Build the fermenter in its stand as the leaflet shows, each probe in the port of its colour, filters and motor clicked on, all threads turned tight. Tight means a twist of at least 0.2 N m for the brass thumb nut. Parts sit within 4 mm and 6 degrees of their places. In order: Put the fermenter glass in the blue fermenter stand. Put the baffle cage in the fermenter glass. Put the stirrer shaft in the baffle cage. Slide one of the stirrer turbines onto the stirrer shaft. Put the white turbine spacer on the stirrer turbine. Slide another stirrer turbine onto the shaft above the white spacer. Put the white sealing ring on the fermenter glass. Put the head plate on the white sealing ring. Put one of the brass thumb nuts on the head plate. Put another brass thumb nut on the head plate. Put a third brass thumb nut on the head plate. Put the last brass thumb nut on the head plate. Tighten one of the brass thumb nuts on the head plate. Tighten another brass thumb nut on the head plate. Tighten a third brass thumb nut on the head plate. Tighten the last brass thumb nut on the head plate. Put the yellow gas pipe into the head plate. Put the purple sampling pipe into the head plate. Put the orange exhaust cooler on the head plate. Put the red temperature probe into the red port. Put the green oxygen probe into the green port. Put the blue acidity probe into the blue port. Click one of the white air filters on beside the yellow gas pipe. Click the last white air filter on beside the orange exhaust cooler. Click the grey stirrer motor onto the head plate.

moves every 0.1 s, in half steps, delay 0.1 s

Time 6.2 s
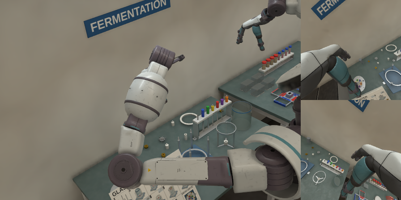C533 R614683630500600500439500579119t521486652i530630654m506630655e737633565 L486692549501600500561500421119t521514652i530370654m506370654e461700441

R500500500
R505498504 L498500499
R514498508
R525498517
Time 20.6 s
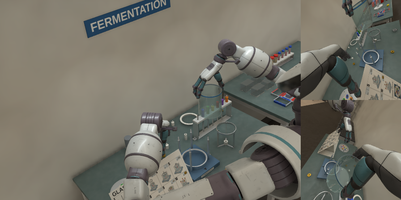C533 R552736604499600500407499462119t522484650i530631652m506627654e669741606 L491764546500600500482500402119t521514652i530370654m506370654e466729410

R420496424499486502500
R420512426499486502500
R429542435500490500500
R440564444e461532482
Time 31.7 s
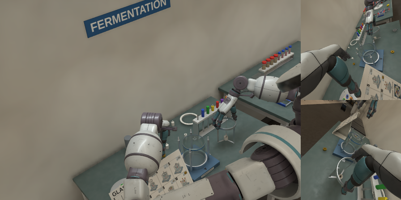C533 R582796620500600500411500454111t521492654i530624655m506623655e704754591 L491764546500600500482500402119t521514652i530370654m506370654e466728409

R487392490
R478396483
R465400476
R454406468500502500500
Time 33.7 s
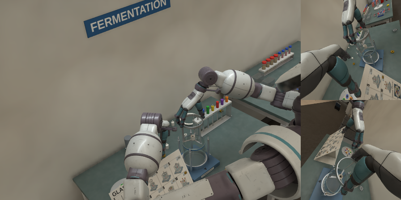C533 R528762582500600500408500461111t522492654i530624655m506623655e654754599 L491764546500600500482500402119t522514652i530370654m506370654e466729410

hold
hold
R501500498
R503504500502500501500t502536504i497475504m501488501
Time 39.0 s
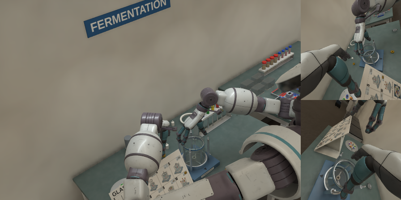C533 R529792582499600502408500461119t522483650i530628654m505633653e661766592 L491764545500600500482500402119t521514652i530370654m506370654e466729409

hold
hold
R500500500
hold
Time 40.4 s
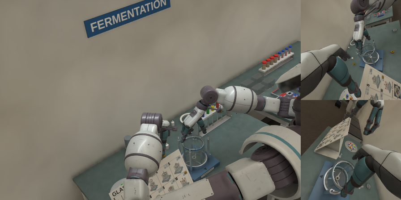C533 R529790582500600502408500461084t522486652i522626654m508555602e660765593 L491764545500600500482500402119t521514652i530370654m506370654e466729409

Rm500498492
Rm500500494
hold
hold
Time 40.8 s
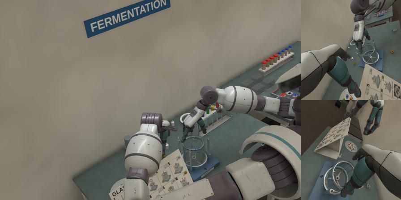C533 R529790582500600502408500461083t522486652i522625654m509554594e660765593 L491764545500600500482500402119t521514652i530370654m506370654e466729409

R500494500t499509501i499496500m500500499
R500486500t499512501i499493500
R501478506t500514501i500492500
R503474512500502500500t500511501i500493499
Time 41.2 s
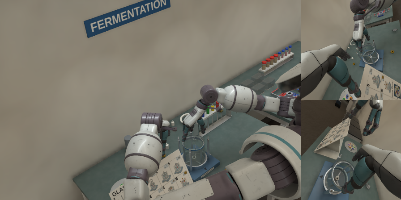C533 R529788582499600502408500461066t521498653i521616655m509554593e660764594 L491764545500600500482500402119t521514652i530370654m506370654e466729409

R506476525498506499500t500511500i500493499
R508482536498512499500t500511500i500491499
R510492546500516500500t500511500i500490500
R511500551500518500500t500511500i500490500
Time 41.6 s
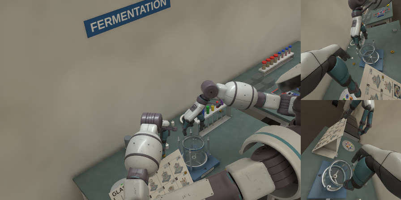C533 R530784589500600502405500468047t521512653i522605654m509554593e661762595 L491764545500600500482500402119t521514652i530370654m506370654e466729409

R513502555500518500500t500510500i500490500
R513500555500518500500t500509500i500489500
R513500553500518500500t500509500i501489500
R511502551500518500500t500509500i501489500
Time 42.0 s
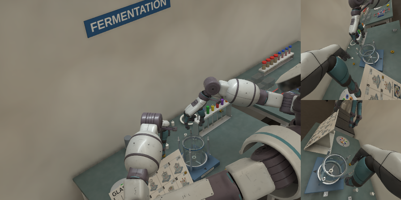C533 R533784600500600501402501480029t521524653i522591655m509554593e665761596 L491764545500600500482500402119t521514652i530370654m506370654e466729409

R511502554500518500500t500509500i501490500e518488506
R511502554500518500500t500508500i500496500
R513500553500518500500t500503500i500496500
R513504553500518500500t500499500i500501500
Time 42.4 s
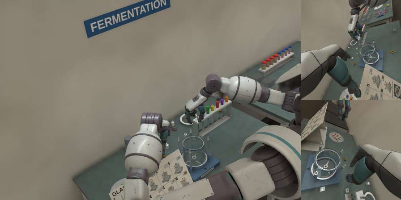C533 R535785611501600500400501493015t521533653i523583655m509554593e668759597 L491764545500600500482500402119t522514652i530370654m506370654e466729409

R513502553502518501500t501507498i501491498m500500499
R511500554502518501500t500501500i500499500m500500501
R513502553500518500500t500505499i500496499m500500499
R513500553500518500500t501516496i502486496m500500497
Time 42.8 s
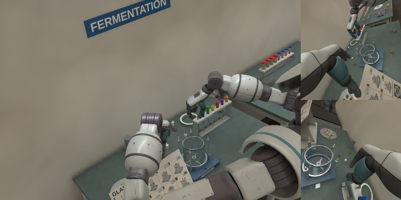C533 R538785622500600500400500506011t522535653i523579654m509554593e670758597 L491764545500600500482500402119t521514652i530370654m506370654e466729409

R511502554500518500500t500501500i500501500m500501500
R511500554500518500500t501507499i501494499m500500499
R511502551500518500500t499490503i498510503m500500502
R511502549500516500500
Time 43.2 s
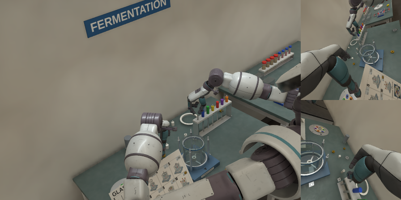C533 R540785633500600499402501519002t522542652i524574653m509554591e671757598 L491764545500600500482500402119t521514652i530370654m506370654e466729409

R512502544502514501500
R510502540502514501500t500497500
R509506534501512498500
R507510528501510498500
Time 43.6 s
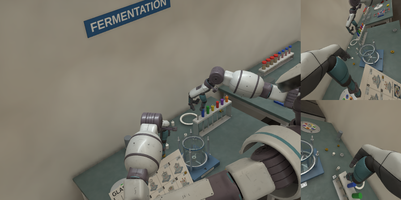C533 R542786642500600499404500528012t521535653i523581655m509554593e671757598 L491764545500600500482500402119t521514652i530370654m506370654e466729409

R504512518
R503516510
R502514504
R500510500
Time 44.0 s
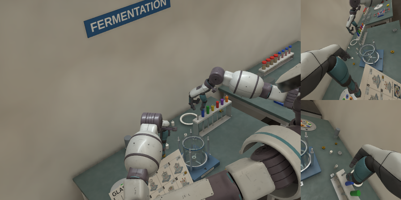C533 R543789644501600500405501530013t521535653i523581655m509554593e671757598 L491764545500600500482500402119t521514652i530370654m506370654e466729409

R500504500
hold
R500500500
hold
R500502500
R498514499
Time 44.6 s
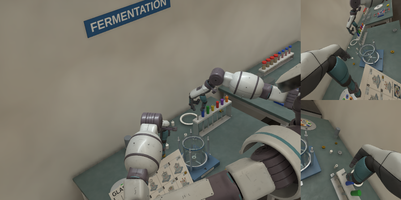C533 R543789644500600500405500530013t521535653i523581655m509554593e671757597 L491764545500600500482500402119t521514652i530370654m506370654e466729409

R496528499499500502500
R497538498
R496540499
R498542499
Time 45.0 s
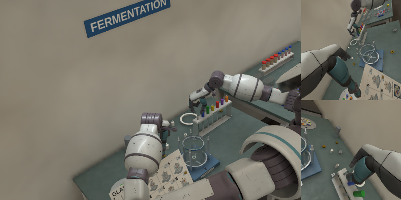C533 R542796644500600499405500530013t521535653i523581655m509554593e671760596 L491764545500600500482500402119t521514652i530370654m506370654e466729409

R500540500t500502500i500498500
R500532500t500505500i501495500
R500522500t500505500
R500514500t500501500i500498500
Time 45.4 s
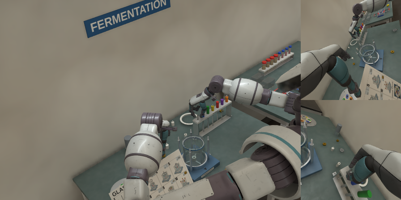C533 R542803644500600499405500530007t521538653i524577655m509554593e671763594 L491764545500600500482500402119t521514652i530370654m506370654e466729409

Rt501505499i501494499m500500499
R500500500t500502500i500499500m500500501
Rt500503499i500496499m500500499
Rt500499500i500500501m500500501
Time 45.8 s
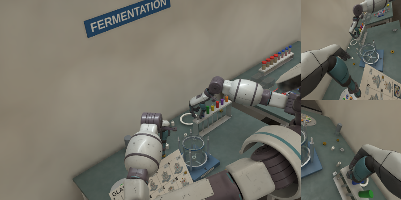C533 R542803644500600499405500530002t522542653i524573654m509554592e671763594 L491764545500600500482500402119t521514652i530370654m506370654e466729409

Rt499502500i500497500
Rt500502501i501496501
Rt500503501i501495500
Rt500504500i501494500
Rt500503500
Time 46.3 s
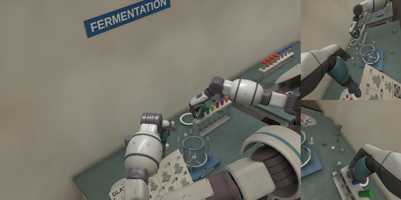C533 R542803644500600499405500530000t521543654i525569656m509554593e671763594 L491764545500600500482500402119t521514652i530370654m506370654e466729409

Rt501505498i501494498m500500499
Rt501511496i501489495m500499496
Rt501515495i502486494
Rm500500496
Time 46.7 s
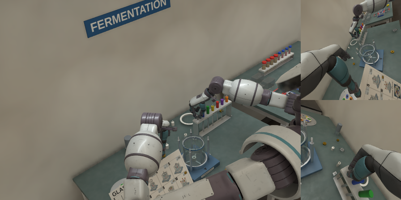C533 R542803644500600499405500530000t521545653i525568655m509554591e671763594 L491765545500600500482500402119t521514652i530370654m506370654e466729409

Rm500500496
Rt502513496m500500496
Rm500500496
hold
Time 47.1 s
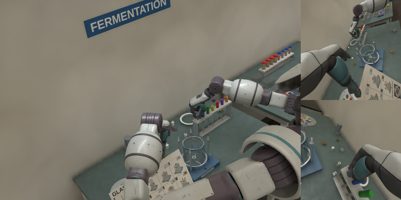C533 R542803644500600499405500530000t521545653i525568655m509554586e671763594 L491764545500600500482500402119t521514652i530370654m506370654e466729409

R500496500m500500496
R500480500
R500458500m500500496
R500432500
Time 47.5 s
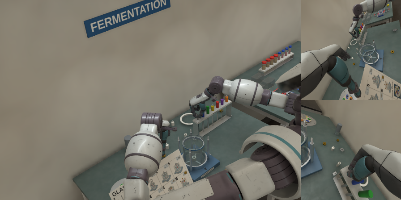C533 R542801644500600499405500530000t521545653i525567655m509554581e671762595 L491765546500600500482500402119t521514652i530370654m506370654e466729410

R501416498m500501498
R500406500e497462523
R500408497e495460524
R500408500
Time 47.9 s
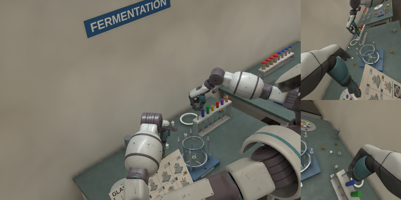C533 R542784644499600500405500530000t521545653i525567655m509555579e670755599 L491764545500600500482500402119t521514652i530370654m506370654e466729410

R500408497
R496410482500498500500
R490414460500494500500
R486422436500490500500
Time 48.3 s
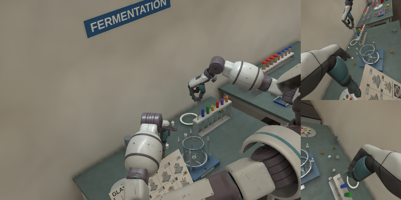C533 R542766641499600500404499529000t521545653i525567655m509555579e668748602 L491765546500600500482500402119t521514652i530370654m506370654e466729410

R482430418498488499500
R479438409498488499500
R479444406500488500500
R477460402500486500500
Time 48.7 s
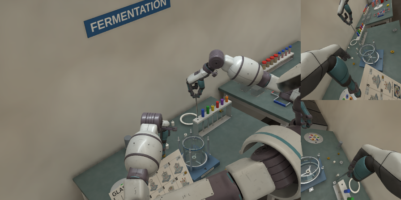C533 R538751625500600500402500522000t521545653i525567655m509555579e664746604 L491764545500600500482500402119t521514652i530370654m506370654e466729410

R478474397498486499500
R477494395498488499500
R476514393498488499500e478516493
R477538399498486499500t503513496m500501499
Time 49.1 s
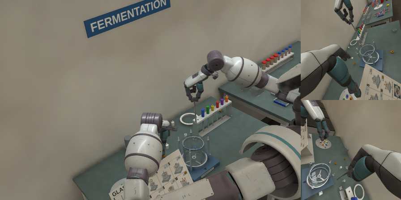C533 R534748604500600501401500513000t521545653i525567655m509555579e659747603 L491764545500600500482500402119t521514652i530370654m506370654e466729410

R479552409500486500500
R483572424499490502500
R486588439499494502500
R494600462
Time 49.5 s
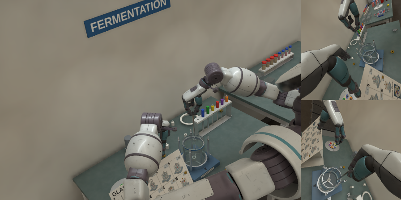C533 R529760586500600501400500505000t521545653i525567655m509556578e658756599 L491764545500600500482500402119t521514652i530370654m506370654e466729410

R497602480
R499592494
R498576499500500500500
R500554500
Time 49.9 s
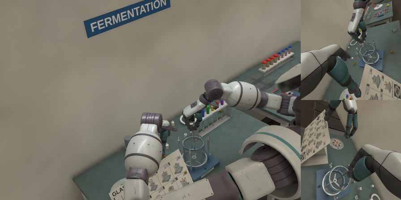C533 R529779582500600500400500504000t521545653i525567655m509556578e662764593 L491764546500600500482500402119t521514652i530370654m506370654e466729410

R500536500
R500518500
hold
hold
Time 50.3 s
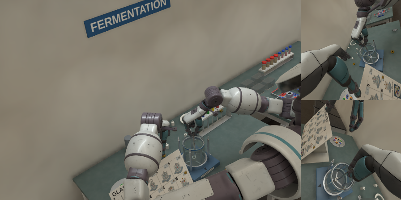C533 R529786582500600500400500504000t521545653i525567655m509556578e663766592 L491764545500600500482500402119t521514652i530370654m506370654e466729409

hold
R500502500
R499506502499500502500
R496508502
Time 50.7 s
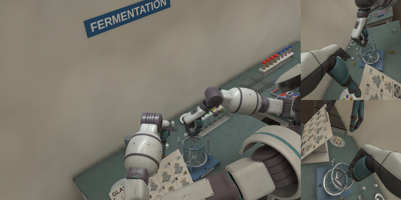C533 R529786582500600500400499504000t521545653i525567655m509556578e663767592 L491764545500600500482500402119t521514652i530370654m506370654e466729410

R496510502499500502500
R496510502
R499512502
R500510500
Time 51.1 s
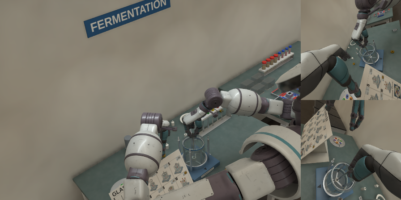C533 R528788582499600499400499504000t521545653i525567655m509556578e663768591 L491764545500600500482500402119t521514652i530370654m506370654e466729410

R500510500
R500510500
R500512500
R500512500
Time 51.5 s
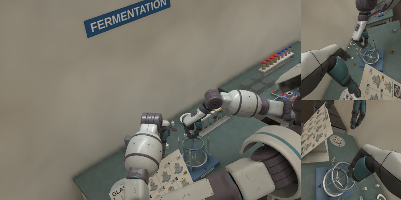C533 R528791582499600499400499504000t521545653i525567655m509556578e664769591 L491764545500600500482500402119t521514652i530370654m506370654e466729410

R500512500
R500510500
R501510498
R501510498
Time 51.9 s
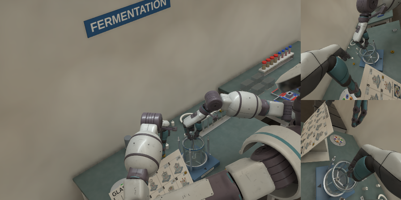C533 R528793582499600500400499504000t521545653i525567655m509556578e664769590 L491764545500600500482500402119t521514652i530370654m506370654e466729410

R501512498
R500510500
hold
hold
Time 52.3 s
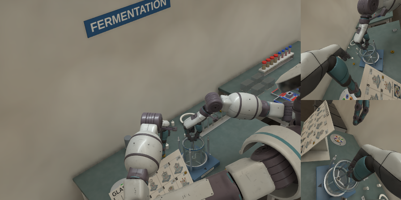C533 R528795582499600499400499504000t521545653i525567655m509556578e665770589 L491764545500600500482500402119t521514652i530370654m506370654e466729410

hold
Rt502507498i501493498
Rt499500500i500499500
Rt500499500i500501500
Rt500499500
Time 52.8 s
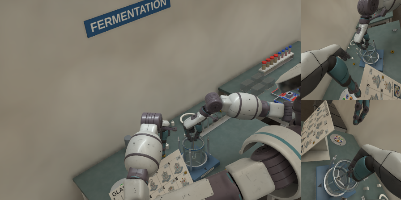C533 R528795582499600500400499504000t521544653i524569655m509556578e665770589 L491764545500600500482500402119t521514652i530370654m506370654e466729409

Rt500499500i500501500
hold
Rt500495500i499505500m500500501
Rt501493500i499509499m500500502
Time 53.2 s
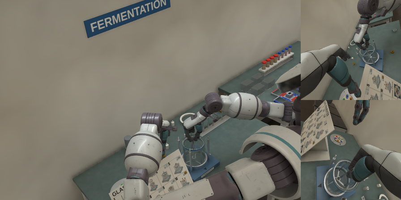C533 R528795582499600500400499504000t521543653i524570655m509556578e665770589 L491764545500600500482500402119t521514652i530370654m506370654e466729410

Rt501495500m500498509
Rm500499506
Rt500501500m500499508
Rm500500506
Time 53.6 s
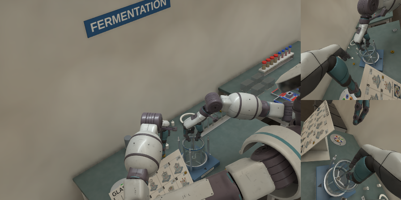C533 R528795582499600500400499504009t522537653i523579654m509554585e665770589 L491764545500600500482500402119t521514652i530370654m506370654e466729410

Rm500500506
hold
Rm500500502
hold
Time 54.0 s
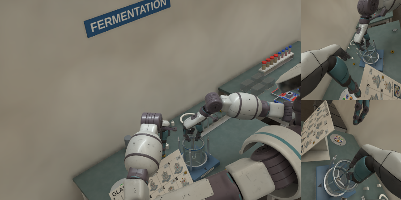C533 R528795582499600500400499504008t521538653i523579654m509554592e665770589 L491764545500600500482500402119t521514652i530370654m506370654e466729410

hold
R500480500
R499458502t500497500i500502500
R490434513t500493500i499506500
R479432527498504499500t500490500i499509500
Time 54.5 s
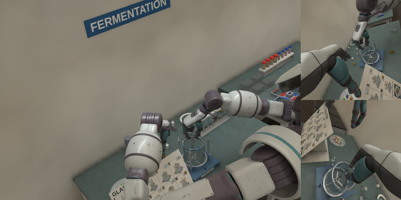C533 R527788583498600500400498504012t521535653i523581654m509554593e663767591 L491764545500600500482500402119t521514652i530370654m506370654e466729410

R460454555498510499500t500489500i498511500
R442488576500516500500t500489500i499511500
R435512589500518500500t500492500i499508500e444484505
R432516589500518500500t500495500e441482505
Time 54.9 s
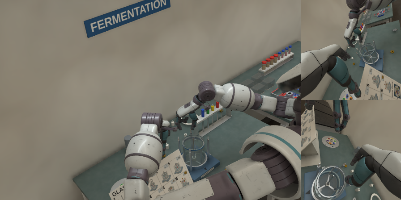C533 R517783597499600499401499513032t521522653i522594654m509554593e652763594 L491765545500600500482500402119t522514652i530370654m506370654e466729410

R435524589502518501500
R437536585503520500500
R440548582503520500500
R440556578502520501500
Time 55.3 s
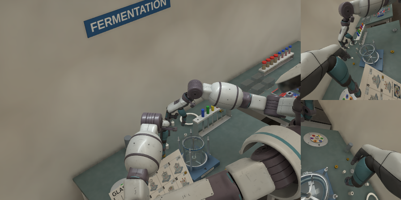C533 R504789614500600499403500526034t521520653i521596654m509554593e639761593 L491764545499600500482500402119t521514652i530370654m506370654e466729410

R445572571502518501500
R449576570504518501500
R452580566504518501500
R453582565504520501500
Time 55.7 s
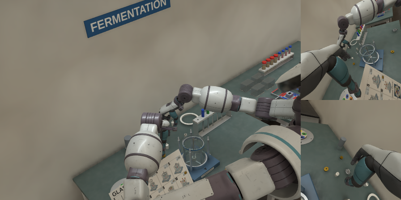C533 R493804629500600498407501538034t521520653i521596654m509554593e627761589 L491764546500600500482500402119t521514652i530370654m506370654e466729410

R453582562502520501500
R455580559502518501500
R461572551504516501500
R471562538504512501500
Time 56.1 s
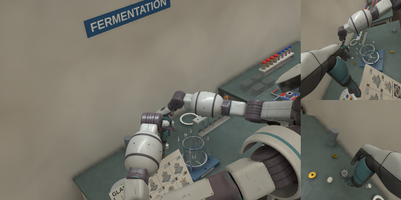C533 R484819640500600498413501549034t521520653i521596654m509554593e611759583 L491764546500600500482500402119t521514652i530370654m506370654e466729410

R485550523
R493534512
R499520504
R500508500502502501500
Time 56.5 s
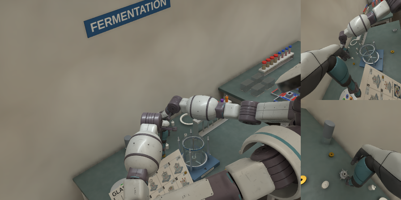C533 R482827644500600499414500551034t521520653i521596654m509554593e605758580 L491764545500600500482500402119t521514652i530370654m506370654e466729410

hold
hold
R500510500503490500500
R501520498503480500500
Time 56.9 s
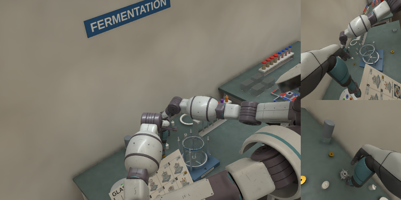C533 R482827644500600500414500550034t521520653i521596654m509554593e605758580 L491764545500600500482500402119t521514652i530370654m506370654e466729409

R500530497500476500500
R500534497500476500500
R500540497500484500500
R500544497t500503500i500499500
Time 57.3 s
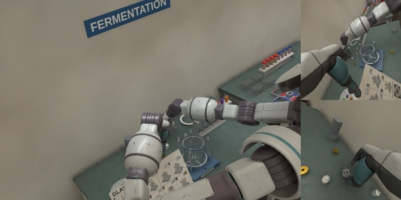C533 R482834643500600500407500536034t521520653i521596654m509554593e602757578 L491764546500600500482500402119t521514652i530370654m506370654e466729410

R501538498t500507500i500495500
R500528500t500510500i501492500
Rt500511500i501490500
R500506500t500510500i501489500
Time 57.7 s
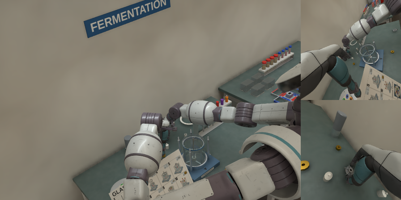C533 R482841643500600500407500536021t521530653i522588654m509554593e598757575 L491764545500600500482500402119t521514652i530370654m506370654e466729410

Rt500505500
Rt500502499i500497499m500500499
R500500500t500499500i500501500m499500500
Rt500502500i500498500
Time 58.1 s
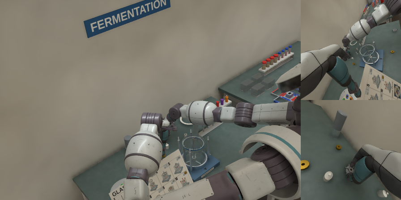C533 R482841643500600500407500536013t521535653i523582654m508554592e598757575 L491764545500600500482500402119t521514652i530370654m506370654e466729410

Ri500498501m500500501
Rt500504500i500497500
Rt500504500i500496500
Rt500504500i501495500
Rt500499500i500501500
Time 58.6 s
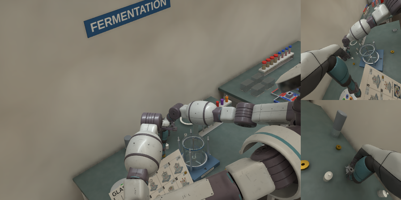C533 R482841643500600500407500536008t521538653i523579655m509554593e598757575 L491764545500600500482500402119t521514652i530370654m506370654e466729409

Rt500503499i500497499m500500499
Rt501507498i501494498m500500496
Rt501509498i501492498
Rm500500496
